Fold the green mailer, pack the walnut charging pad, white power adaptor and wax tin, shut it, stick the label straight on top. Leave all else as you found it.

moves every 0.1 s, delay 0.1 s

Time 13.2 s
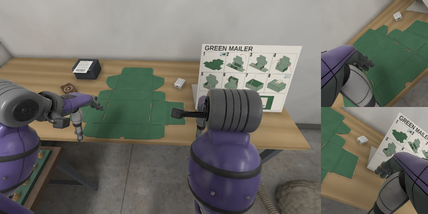C548 R529592315500600500523500597096t515488623i521606624m504606625r487607622e528599243 L444595319500600500477500403096t515512623i521394624m504394625r487393622e411594245

hold
B501502501
B504506504
B508512508
B511518512
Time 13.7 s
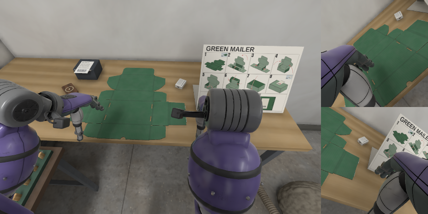C548 R529592315500600500523500597096t515488623i521606624m504606625r487607622e528599243 L443595319500600500477500403096t515512623i521394624m504394625r487393622e411594245

B514524515
B517528518
B519531520
B521534522
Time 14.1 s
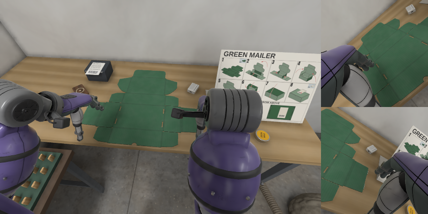C548 R529592315500600500523500597096t515488623i521606624m504606625r487607622e528599243 L443595319500600500477500403096t515512623i521394624m504394625r487393622e411594245

B522535522
B523536523
B522535523
B520533522
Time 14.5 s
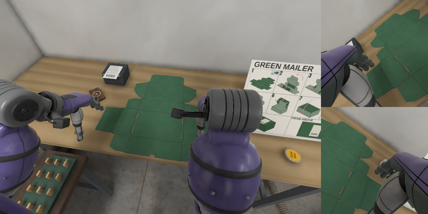C548 R529592315500600500523500597096t515488623i521606624m504606625r487607622e528599242 L444595319500600500477500403096t515512623i521394624m504394625r487393622e411594244

B518531520
B516527518
B514522515
B512518512
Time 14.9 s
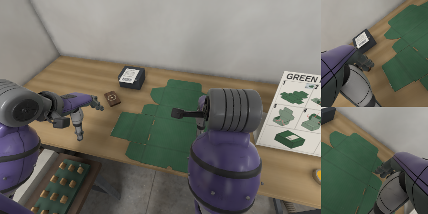C548 R529592315500600500523500597096t515488623i521606624m504606625r487607622e528599243 L444595319500600500477500403096t515512623i521394624m504394625r487393622e411594245

B508512507
B504506504
hold
hold
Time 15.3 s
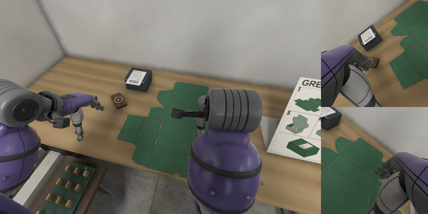C548 R529592315500600500523500597096t515488623i521606624m504606625r487607622e528599243 L444595319500600500477500403096t515512623i521394624m504394625r487393622e411594245

hold
hold
hold
Lm500502500
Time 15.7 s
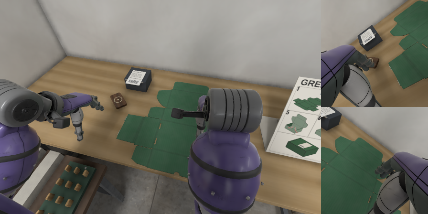C548 R529592315500600500523500597096t515488623i521606624m504606625r487607622e528599243 L444595319500600500477500403096t515512623i521394624m504394625r487393622e411594245

Li498500500m500519499r500511501
Li496500500m500544485r500542494
Li495500500m502554462r502563467
Lm502540457r503549448
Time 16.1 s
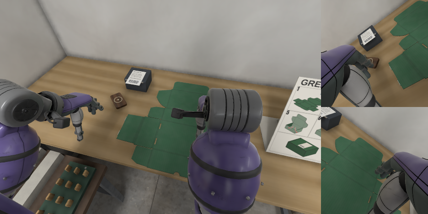C548 R529592315500600500523500597096t515488623i521606624m504606625r487607622e528599243 L443595319500600500477500403080t515512623i517394624m504440608r488439612e411594245

Li498500500m502516470r502522457
Lr501503478
Lm500501494r500500492
Lm500500496r500499496
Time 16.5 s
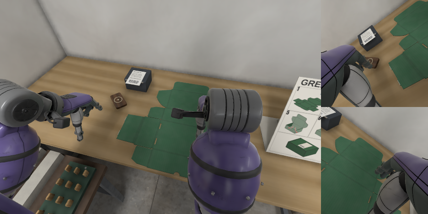C548 R529592315500600500523500597096t515488623i521606624m504606625r487607622e528599243 L443595319500600500477500403072t515512623i515395624m506456577r490460568e411594245

Rm500498500 Lm500500497
Ri498500500m500481499r500489501
Ri496500500m500456485r500458494
Ri495500500m502446462r502437467
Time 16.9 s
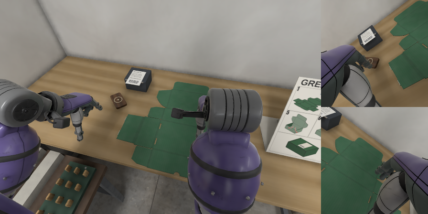C548 R529592315500600500523500597091t515488623i519605624m504582622r487589622e528599243 L443595319500600500477500403072t515512623i515394624m506456575r490460566e411594245

Rm502460457r503451448
Ri498500500m502484470r502480458
Rr501497480
Rm500499494r500499493
